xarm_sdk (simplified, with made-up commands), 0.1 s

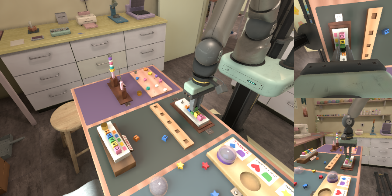R 481 108 61, 0 0 -100, 100 0 0, 17. Camera 859 415 495, -36 -67 -65, -87 49 -2
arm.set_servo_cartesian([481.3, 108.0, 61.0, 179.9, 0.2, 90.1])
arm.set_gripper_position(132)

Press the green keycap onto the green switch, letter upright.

arm.set_servo_cartesian([480.7, 107.1, 49.1, 179.9, 0.2, 90.3])
arm.set_gripper_position(1)
